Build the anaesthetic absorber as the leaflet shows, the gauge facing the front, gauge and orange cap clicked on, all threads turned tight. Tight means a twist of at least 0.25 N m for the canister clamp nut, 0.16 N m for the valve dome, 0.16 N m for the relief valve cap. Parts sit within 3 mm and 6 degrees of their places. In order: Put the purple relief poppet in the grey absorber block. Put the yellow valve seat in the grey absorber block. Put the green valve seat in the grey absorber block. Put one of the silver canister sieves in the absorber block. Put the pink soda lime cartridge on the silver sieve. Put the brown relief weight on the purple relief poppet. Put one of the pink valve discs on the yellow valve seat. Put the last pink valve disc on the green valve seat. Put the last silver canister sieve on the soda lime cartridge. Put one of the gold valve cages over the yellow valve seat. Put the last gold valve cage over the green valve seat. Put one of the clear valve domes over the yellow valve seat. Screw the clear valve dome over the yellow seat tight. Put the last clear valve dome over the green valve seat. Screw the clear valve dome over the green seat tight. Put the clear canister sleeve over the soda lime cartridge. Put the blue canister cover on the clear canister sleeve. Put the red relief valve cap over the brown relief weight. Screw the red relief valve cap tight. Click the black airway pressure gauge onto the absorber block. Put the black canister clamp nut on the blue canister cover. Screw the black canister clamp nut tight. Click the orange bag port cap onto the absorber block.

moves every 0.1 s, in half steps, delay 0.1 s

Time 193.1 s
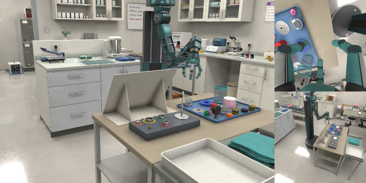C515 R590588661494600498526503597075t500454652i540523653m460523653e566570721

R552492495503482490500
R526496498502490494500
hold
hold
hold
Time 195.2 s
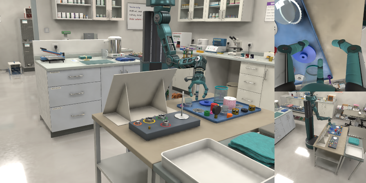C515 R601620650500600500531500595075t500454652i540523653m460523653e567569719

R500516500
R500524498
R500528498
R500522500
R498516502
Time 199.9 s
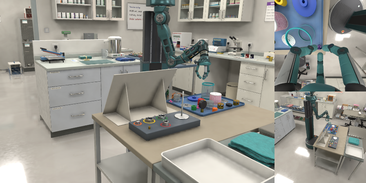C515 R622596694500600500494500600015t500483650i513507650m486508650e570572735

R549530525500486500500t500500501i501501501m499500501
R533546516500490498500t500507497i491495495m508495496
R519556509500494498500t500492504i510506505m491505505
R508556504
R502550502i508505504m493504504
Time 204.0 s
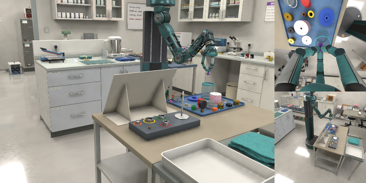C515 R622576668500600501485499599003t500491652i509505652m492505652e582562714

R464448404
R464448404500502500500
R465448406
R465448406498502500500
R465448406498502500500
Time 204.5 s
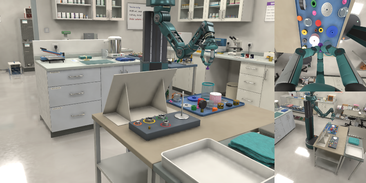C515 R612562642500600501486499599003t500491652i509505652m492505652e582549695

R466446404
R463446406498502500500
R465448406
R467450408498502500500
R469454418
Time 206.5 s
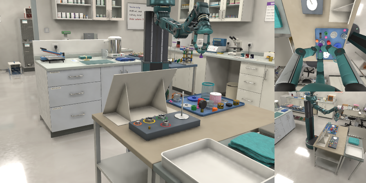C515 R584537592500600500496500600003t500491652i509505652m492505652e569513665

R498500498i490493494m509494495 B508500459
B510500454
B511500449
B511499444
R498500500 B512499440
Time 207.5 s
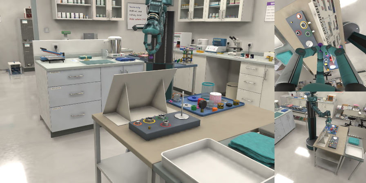C515 R510537577500600500536500593003t500491652i509505652m492505652e527513651

R498500502 B516499421
B516499418
B517498416
B518498414
B518498414
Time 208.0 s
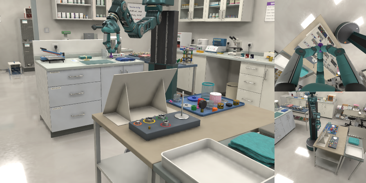C515 R455537587500600500563500578003t500491652i509505652m492505652e494513652

B518498414
B517498413
B517498413
B518498413
B518498414
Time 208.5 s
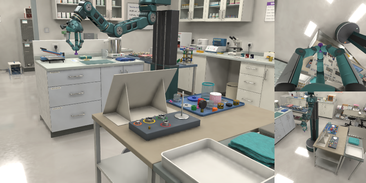C515 R403538615500600500584500554003t500491652i509505652m492505652e460513664

B517498415
B517498417
B517498418
B516498420
B515498423
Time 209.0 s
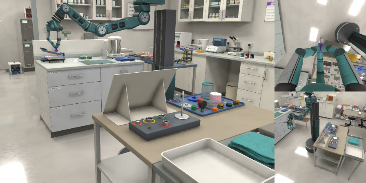C515 R363538657500600500597500525003t500491652i509505652m492505652e433513685

B515498426
B515498429
Ri490493494m510494495 B514498432
Ri490493494 B513498436
Ri490493494 B512498440
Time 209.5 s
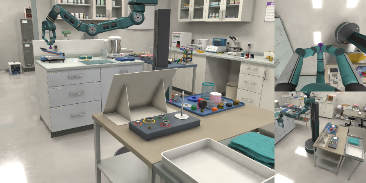C515 R340538701500600500600500498003t500491652i509505652m492505652e415513710

Ri490493494 B511498443
R502498498i490493494 B510499448
Ri490493494 B509499453
Ri490493494 B508499457
R500500498i490493494 B507499461
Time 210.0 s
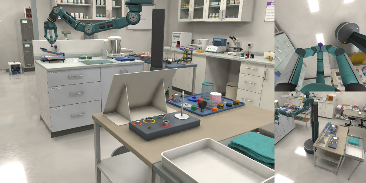C515 R332537736500600500598500479003t500491652i509505652m492505653e407513731

Ri490493494 B506499467
Ri490493494m510494494 B505499472
Ri490493494 B504499478
Ri490493494 B503499483
R500500496i490493494 B502499489
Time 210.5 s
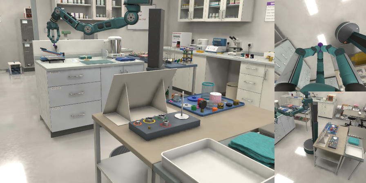C515 R331538755500600500595500468003t500491652i509505652m492505652e405513744

Ri490493494
Ri490493494 B501499500
Ri490493494 B501499505
Ri490493494 B503499511
Ri490493494m510493494 B504499518
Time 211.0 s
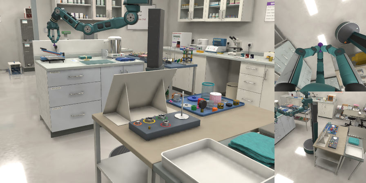C515 R330538756500600500595500468003t500491652i509505652m492505652e404513745

Ri490493494m510493494 B506499524
R498500498i490493494m510493494 B507499530
Ri490493494m510493494 B508499535
Ri490493494m510493494 B509499541
R500500498i490492494m510493494 B510499546
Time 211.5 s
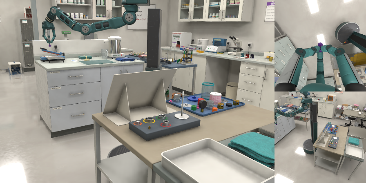C515 R325538739500600500597500477003t500491652i509505652m492505652e400513737

R500500498i491492494m510493494 B512500551
Ri490492494m510493494 B513500557
Ri490492494m510493494 B514500563
Ri490492494m510493494 B515500567
R500500498i491492494m510493494 B516500571
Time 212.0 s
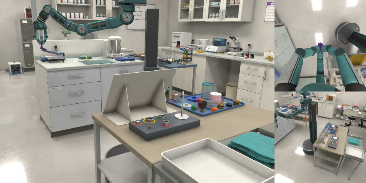C515 R321538708500600500600500495003t500490652i509505652m492505652e395513720

Ri491492494m510493494 B517501576
Ri491492494m510493494 B518501581
R500498498i491492494m510493494 B519501583
R500500498i491492494m510493494 B520501586
Ri491492494m510493494 B521501589
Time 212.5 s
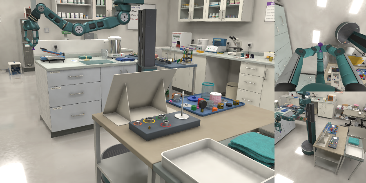C515 R324537663500600500598500520003t500490652i509505652m492505652e393513694

R502500498i491492494m510493494 B521501592
Ri491492494m510493494 B521502594
Ri491492494m510493494 B522502596
Ri491492494m510493494 B522502596
Ri491492494m510493494 B522502597
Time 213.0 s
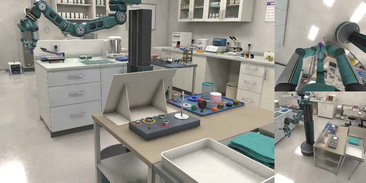C515 R344537612500600500587500549003t500490652i509505652m492505652e399513663

R500500500500498500500i491492494m510493494 B522502597
Ri491492494m510493494 B523503597
Ri491492494m510493494 B523503597
Ri491492494m510493494 B522503596
Ri491492494m510493494 B522503593
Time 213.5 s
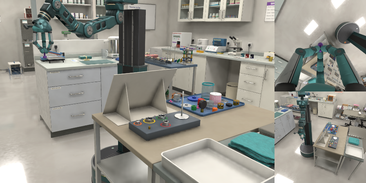C515 R376538570500600500568500574003t500490652i509505652m492505652e416513633

Ri491492494m510493494 B522503591
Ri491492494m510493494 B522503589
Ri491492494m510493494 B521503587
Ri491492494m510493494 B520503584
Ri491492494m510493494 B519503581
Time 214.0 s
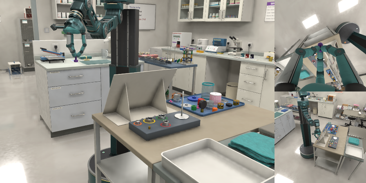C515 R429538536500600500538500593003t500490652i509505652m492505652e442513611

Ri491492494m510493494 B519502577
Ri491492494m510493494 B518502573
Rt500507497i491492494m510493494 B518502570
R498500500i491492494m510493494 B517502567
Ri491492494m510493494 B516502562
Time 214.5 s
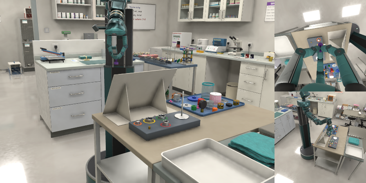C515 R477537524500600500510500599003t500490652i509505652m492505652e469513599

Ri491492493m510493493 B514502559
Ri491492493m510493493 B513502555
Ri491492493m510493493 B512502550
R498498502i491492494m510493494 B511502545
Ri491492494m509493494 B510502541
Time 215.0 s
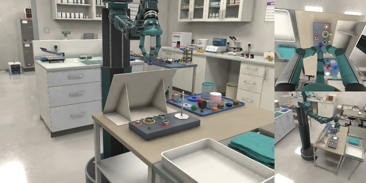C515 R511538523500600500491500600003t500490652i509505651m492505652e491513595

R498500500500502500500i491492494m509493494 B509502536
R498500500i491492494m510493494 B508502531
Ri491492494m510493494 B507501526
Ri491492494m509493494 B505501522
Ri491492494m509493494 B504501517
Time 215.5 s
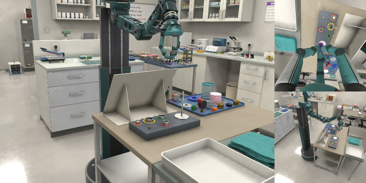C515 R534538527500600500478500598003t500490652i509505651m492505652e504513595

R496498500i491492494m509493494 B502501513
Rt500508496i491492494m509493494
Ri491492494m509493494
Ri491492494m509493494
Ri491492494m509493494
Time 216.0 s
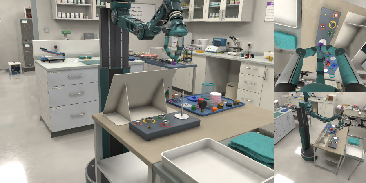C515 R539537528500600500476500597003t500491652i509505651m492505652e508513595

Ri491492495m509493494
Ri491492495m509493494
Ri491492494m509493494
Ri491492494m509493494
Ri491492494m509493494
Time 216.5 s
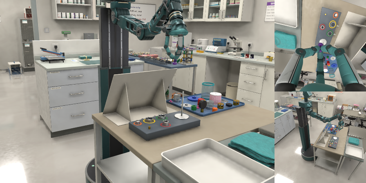C515 R539537528500600500475500597003t500491652i509505652m492505652e508513596

Ri491492494m509493494
Ri491492494m509493494
R500502500i491492494m509493494 B500500500
R498514500i491492494m509493494
R494530500i491492494m509493494
R490550499i491492494m509493494
R488566499500498502500i491492494m509493494
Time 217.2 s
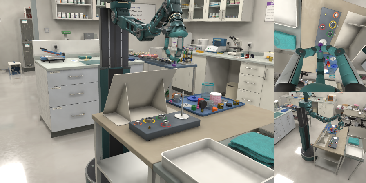C515 R538540528500600500475500597003t500491652i509505652m492505652e507515596

R486582499i491492494m509493494
R486594499i491492494m509493494
R484600499i491492494m509493494
R484600499i491492494m509493494
R486600499500498498500i491492494m509493494
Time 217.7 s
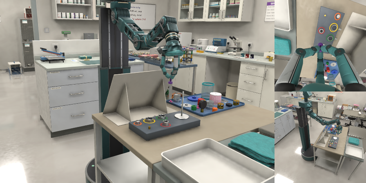C515 R535563528499600500475500597003t500491652i509505652m492505652e503528600

R488600499i491492494m509493494
R490598499i491491494m509493494
R492592500i491491494m509493494
R494580500i491491494m509493494
R496568500498500500500i491491494m509493494
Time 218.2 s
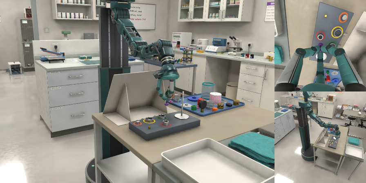C515 R532589527500600501474499596003t500491652i509505652m492505652e500537604

R498552500i491491494m509493494
R500536500i491491494m509493494
R500518500i491491494m509493495
Ri491491494m509493495
Ri491491494m509493495
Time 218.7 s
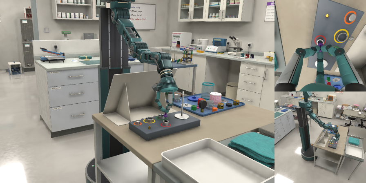C515 R531601527500600500474500596003t500491652i509505652m492505652e499538604

Ri491491494m509493494
R500500500i491491494m509493494
R500508500i492491494m509493494e502506500
R500518500i491491494m509493494e502516500
R500520500i491491494m509493494e500522500
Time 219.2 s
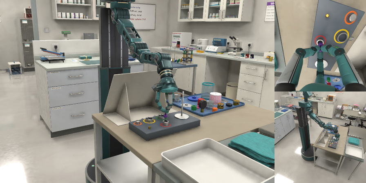C515 R531601527500600500474500596003t500491652i509505652m492505652e499539604

R500512500i491491494m509493494e500516500
Ri492491494m509493494
Ri492491494m509493494
Ri492491494m509493494
Ri492491494m509493494
Ri492491494m509493494
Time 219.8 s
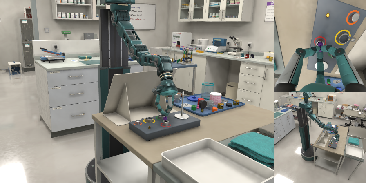C515 R531605527500600500474500596003t500491652i509505652m492505652e499542604

R502502500i492491494m509493494
R504502500i492491494m509493494
Ri492491494m509493494
R502502502i492491494m509493494
R500508502i492491494m509493494
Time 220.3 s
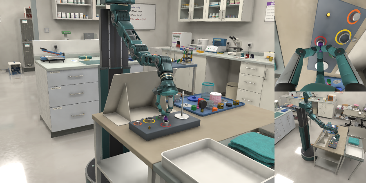C515 R532605527500600500474500596003t500491652i509505652m492505652e499542604

R500510500i492491494m509493494
R500510500i492491494m509493494
R500506498i492491494m509493494
Ri492491494m509493494
R500500500i492491494m509493494
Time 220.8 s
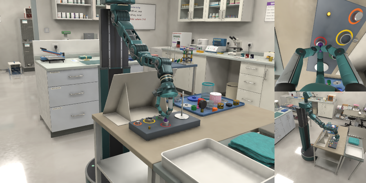C515 R532607527500600500474500596003t500491652i509505652m492505652e500541604

Ri492491494m509493494
Ri492491494m509493494
Ri492491494m509493494
R500506500i492491494m509493494
R500510500i492491494m509493494
R500514500t500509495i492491494m509493494
R498516500i492491494m509493494
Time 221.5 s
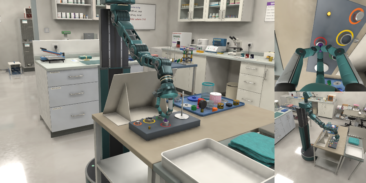C515 R532608528500600500474500596003t500491652i509505652m492505652e500541604

R500512500i492491494m509493494
R500508500t500507496i493492495m507494495
Rt500503499i497497498m503498498
Rt500499500i501500500m499500500
Rt500499500
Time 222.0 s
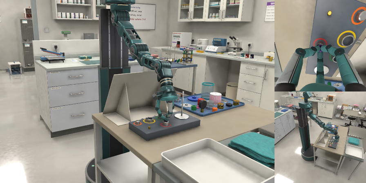C515 R532611528500600500474500596003t500491652i509505652m491505652e500540603

Rt500498500i501501500m499501500
Rt500498500i502501500m498501500
Rt500496500i504502500m496502500
Rt500496500i504502500m496502500
Rt500496500i502501500
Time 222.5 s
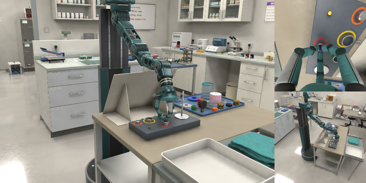C515 R532611528500600500474500596008t500488652i511507652m489506653e500540603

Rm498501500
hold
Rt500498500i502501500m498501500
R500486500t500493500i507504500m494504500
R500468500t500488500i511506500m489506500
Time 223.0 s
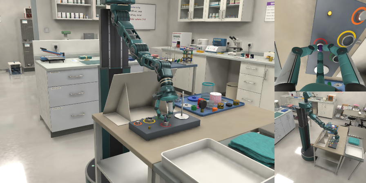C515 R532611528500600500474500596018t500483652i515508652m485509653e500540603

R500446500t500488500i511506500m489506500
R500428500
R502414502
R504406508
R517412523
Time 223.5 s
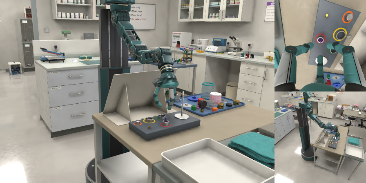C515 R532593528500600499474501596044t500470652i526515652m474515653e499542605

R530428542
R544450565
R553468581502502502500
R561486590
R563496590
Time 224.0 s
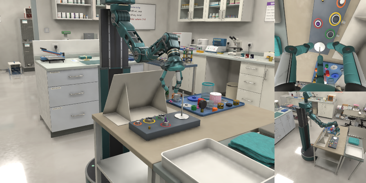C515 R542578543500600499474501597044t500469652i526515652m474515653e505546611

R561504590500502500500
R561510590
R561512590502502500500
R561510590502502500500
R561510590
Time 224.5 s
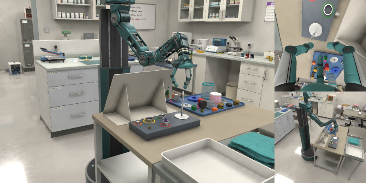C515 R559580567500600500476500597044t500469652i526515652m474515653e512553624

R561512592500502500500
R561512592
R561510590502502500500
R561510590502502500500
R563510590
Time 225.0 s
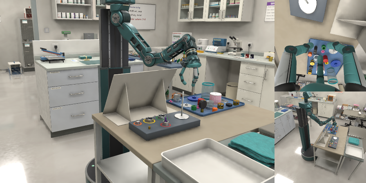C515 R575583592500600500478500597044t500469652i526515652m474515653e520556637

R563510590500502500500
R561510590
R561512590500502500500
R561514590
R561518590502502500500
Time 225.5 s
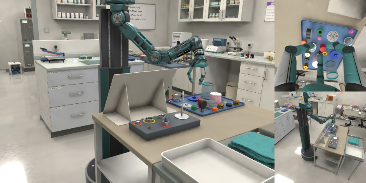C515 R591586616499600499479500598044t500469652i526515652m474515653e528553650

R559524588
R555536581500502498500
R550548575
R539558558
R526562540
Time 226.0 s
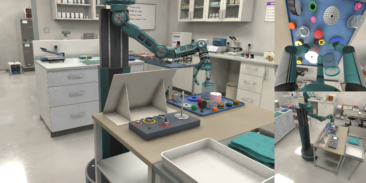C515 R605594636499600500481500598044t500469652i526515652m474515653e537546661

R513556521
R506544506
R502524500
R500508500
R498500500500502500500
